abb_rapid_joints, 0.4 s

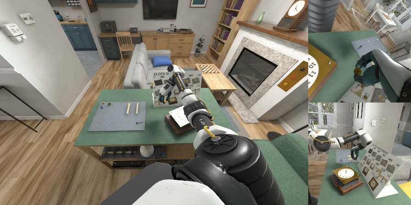R joints 39 40 64 71 -112 -90, 463 -441 140, 0 1 -100, 6 100 1, 17, tips 15 29 125, 24 61 126, 6 62 125, -10 42 56, -22 41 51. Torso joints 444. Base. Head -35 46. Camera 59 -53 698, 57 -40 -72, -58 -81 0
MoveAbsJ [39.0,39.5,64.2,70.6,-112.3,-89.8], vmax, fine, tool0;
g_MoveTo 16.9;
Set_thumb [14.6,29.4,124.5];
Set_index [23.5,61.1,125.7];
Set_middle [5.8,61.6,125.1];
Set_ring [-9.8,42.0,56.2];
Set_little [-21.6,41.3,51.2];
Set_torso [444.0];
Set_base [0.0,0.0,0.0];
Set_head [-35.5,45.8];

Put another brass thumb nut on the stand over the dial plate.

MoveAbsJ [38.6,39.5,65.0,70.8,-112.3,-89.2], vmax, fine, tool0;
g_MoveTo 2.0;
Set_thumb [15.9,44.2,120.4];
Set_index [22.1,52.9,123.3];
Set_middle [5.5,55.0,122.0];
Set_ring [-10.0,41.6,56.5];
Set_little [-21.2,41.3,51.2];
Set_base [12.9,-36.1,-11.0];
